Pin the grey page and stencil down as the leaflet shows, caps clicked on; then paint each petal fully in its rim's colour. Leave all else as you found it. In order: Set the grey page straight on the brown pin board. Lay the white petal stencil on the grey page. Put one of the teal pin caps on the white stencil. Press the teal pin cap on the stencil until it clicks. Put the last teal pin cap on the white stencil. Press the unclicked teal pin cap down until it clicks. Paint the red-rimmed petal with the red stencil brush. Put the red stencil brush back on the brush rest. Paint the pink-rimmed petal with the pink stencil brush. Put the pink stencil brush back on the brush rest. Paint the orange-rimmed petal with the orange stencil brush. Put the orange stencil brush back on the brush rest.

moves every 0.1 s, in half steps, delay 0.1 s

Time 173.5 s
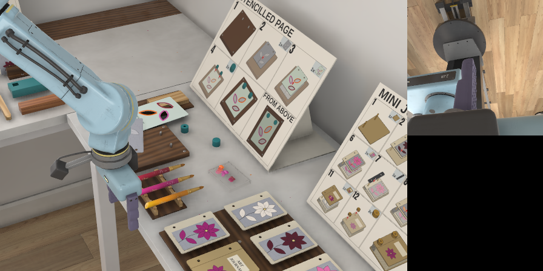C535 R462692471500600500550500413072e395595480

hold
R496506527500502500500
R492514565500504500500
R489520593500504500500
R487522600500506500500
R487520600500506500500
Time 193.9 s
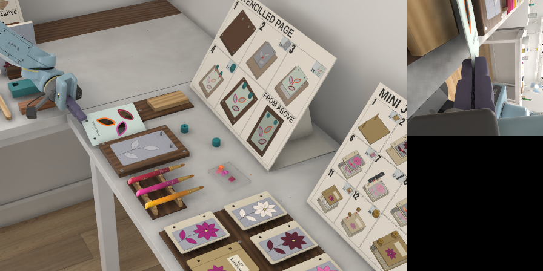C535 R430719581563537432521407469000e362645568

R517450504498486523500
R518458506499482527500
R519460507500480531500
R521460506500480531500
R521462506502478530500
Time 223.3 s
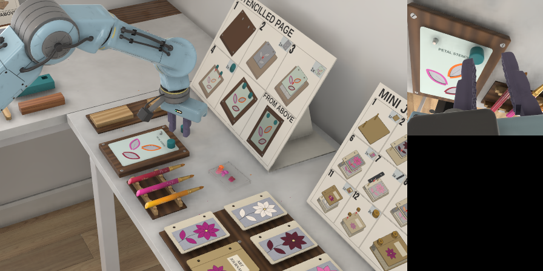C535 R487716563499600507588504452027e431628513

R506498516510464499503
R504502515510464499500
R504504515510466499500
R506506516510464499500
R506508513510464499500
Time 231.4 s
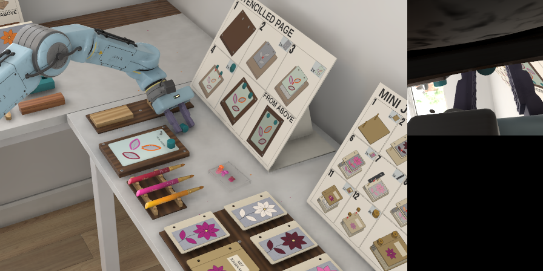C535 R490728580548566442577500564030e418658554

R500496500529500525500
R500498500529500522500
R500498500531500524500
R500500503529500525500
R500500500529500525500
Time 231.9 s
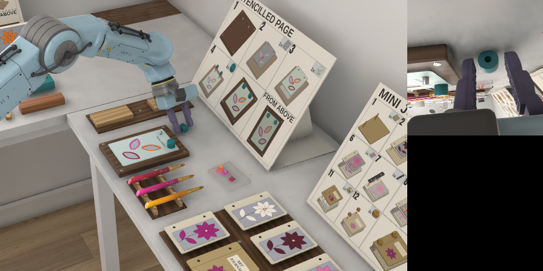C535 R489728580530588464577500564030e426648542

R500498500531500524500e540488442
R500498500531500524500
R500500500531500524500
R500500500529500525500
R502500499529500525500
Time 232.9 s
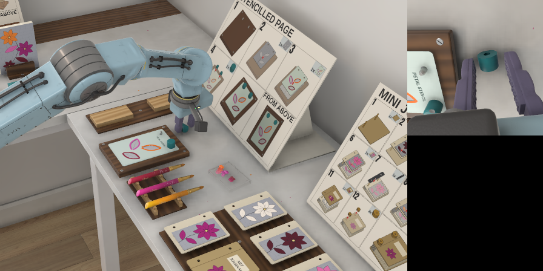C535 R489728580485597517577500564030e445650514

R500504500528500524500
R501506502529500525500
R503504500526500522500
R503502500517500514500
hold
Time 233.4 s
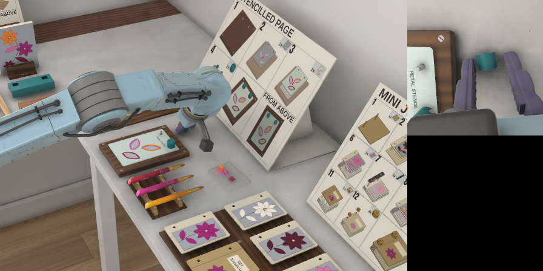C535 R489729580465584542577500564030e453660503

hold
hold
R500502500
R501502502500500500470
hold
hold
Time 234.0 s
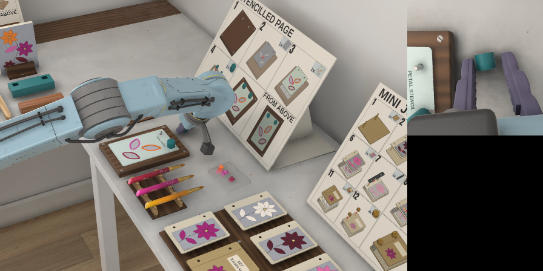C535 R490729580463582544577500564022e454661503

hold
hold
hold
R500488500488500492500
R500478500476500481500
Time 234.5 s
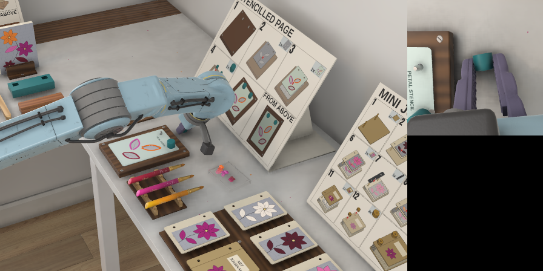C535 R490729580464583543577500564018e454662503

R498474501471500475500
R500478497471500475500
R500480497471500475500
R496482498469500476500
R493488495471500478500
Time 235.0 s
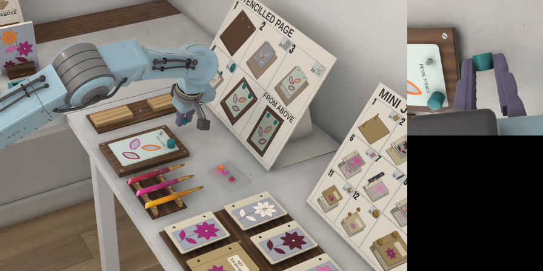C535 R489723580484597519577500564018e446649512

R488490492472498476500
R483490489471498475500
R481492487471500475500
R478498487472500476500
R477500485471500478500
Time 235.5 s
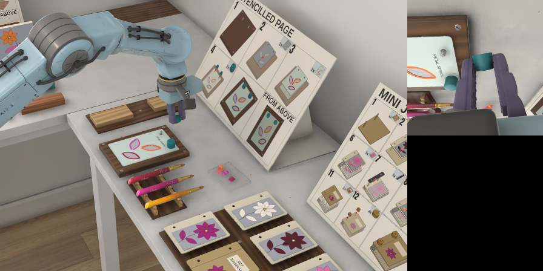C535 R486720577506600493577500564018e435639522

R474500485469500476500
R476500484469500476500
R479498484472500476500
R478500487472500476500
R481500487469500476500
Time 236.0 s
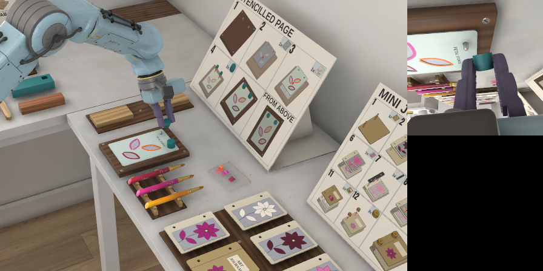C535 R480720573528590467577500564018e423634532

R485500492469500476500
R489500493469500476500e469516544
R493500495472500476500
R497502497472500476500
R498500501474498478500
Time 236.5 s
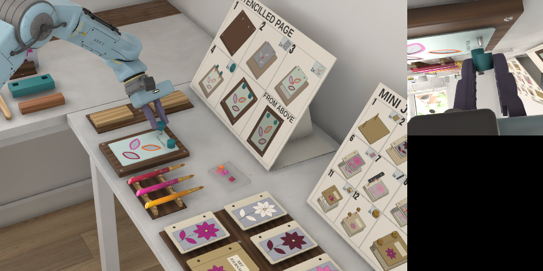C535 R477719571546570445577500564018e414636544

R501500502484498487500
R502500499493500495500
hold
hold
hold
R500506500500500503500
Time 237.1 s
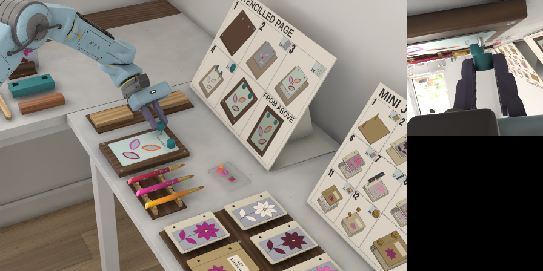C535 R477719571551560439577500564018e410641550

R502512499
R503514497
R502514499
R500512500
R500512500
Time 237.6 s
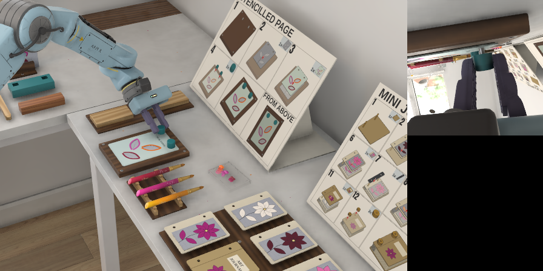C535 R477722571551560438577501564018e411642551

hold
R500504500
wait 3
R500502500500500503510
R500502500500500503508
R500502500500500500500
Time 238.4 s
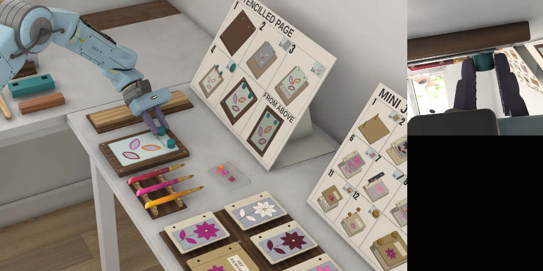C535 R477723571550561438577502564024e411643551

hold
hold
hold
R497486500
R494474502500502500500
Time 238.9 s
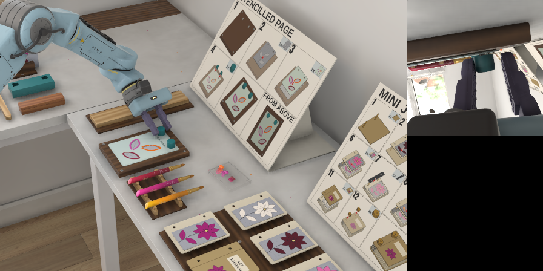C535 R477723571550561438577501564026e411643551

R494468502506508500500
R497472503513516500500
R499478498517524499500
R502490499520526499500
R502496499520528499500
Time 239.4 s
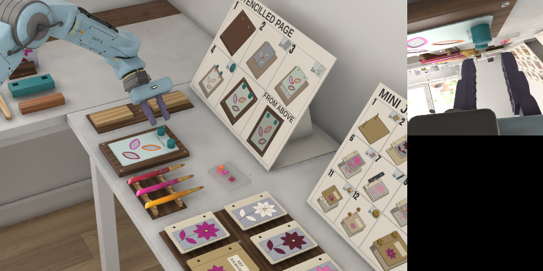C535 R476716571542566438585495553026e411639548

R502498499520530499500
R500500500520528499500
R502500499521528500500
R502500499521528500500
R503500500520528499500
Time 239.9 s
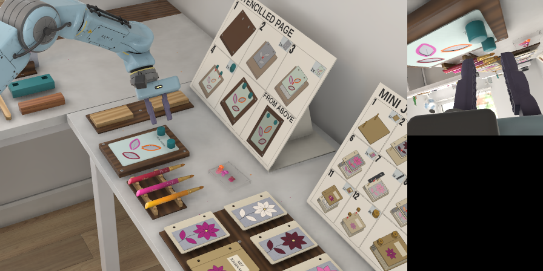C535 R476716571527578443595486527026e415639545

R501500502520530499500
R503500500523530499500
R503500500523528499500
R500500500520528499500
R501502502520528499500
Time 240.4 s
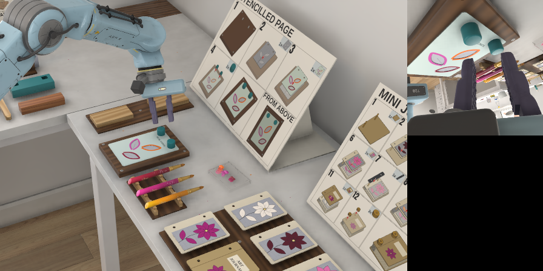C535 R477716571514588455598483497026e420637539

R503502500520528499500
R503500500521528500500
R501500502521528500500
R504500502520530499500
R504502502520530499500
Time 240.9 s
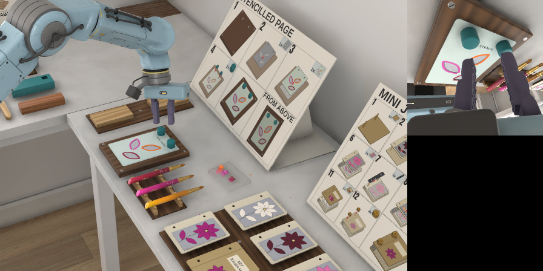C535 R477716571505595470594485468026e423634534

R503502503521528498500
R504502502521528498500
R504504502520528499500
R504508502521528500500
R503512503521526500500
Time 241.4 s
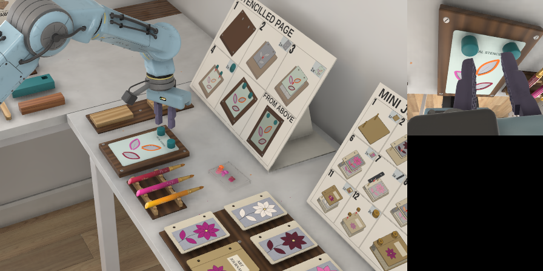C535 R478718572500599488581493442026e425631527

R504516502520526499500e512494471
R503512500512516498500
R502504499504506499500
hold
hold
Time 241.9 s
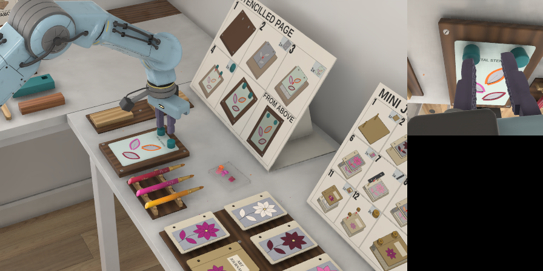C535 R479720572500600500571500430026e427630522

R500504500
R498508501
R500514500
R500516500
R500520500
R500528500
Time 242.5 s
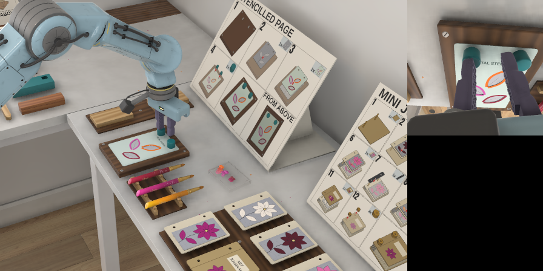C535 R479722572500600500571500430026e428630523

R500538500
R500542500
R500544500
hold
hold
R500514500498500501500
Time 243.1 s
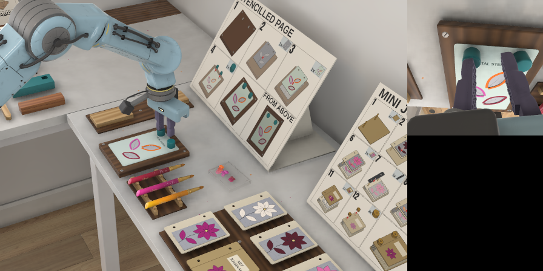C535 R479722572501600501571500430026e428631523

R500486497500500500500
R500474484507504489500
R497472469515508477500
R495482460519508473500
R494492458521508472500
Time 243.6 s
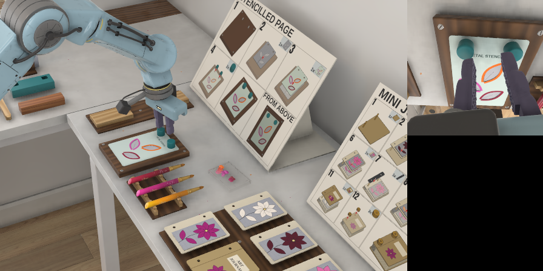C535 R479718568508599506569498428026e424624518

R495498457521510472500
R495500454521510472497
R495500457521508472500
R495500457522508471500
R495500460521508472500
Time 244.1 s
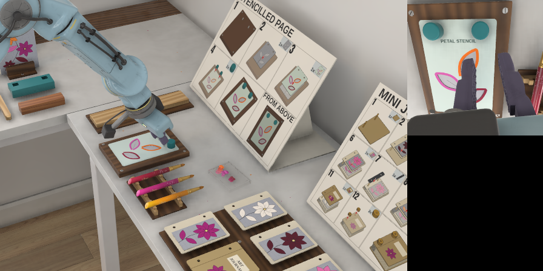C535 R477717556534591523562496422023e415612510

R495502457521508472500
R495500457522508471500
R497500456522508471500
R495498457521510472500
R495500454521510472500
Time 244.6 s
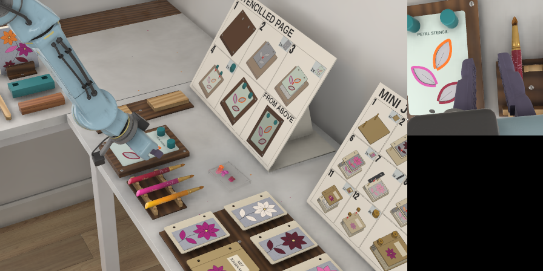C535 R476717545559573536555497416023e409609511

R495502454522508471500
R495504457521508472500
R495502475513504484500
hold
R501500502502500499500
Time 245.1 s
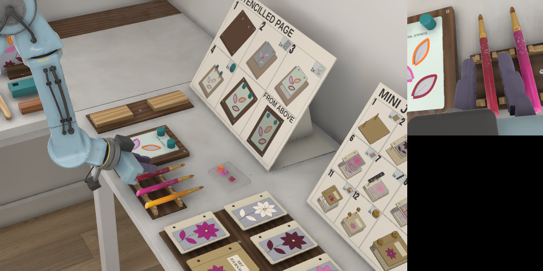C535 R474718534576551541548500412023e415613511

hold
hold
R499516498500502500500
R497530500
R497532500500502500500
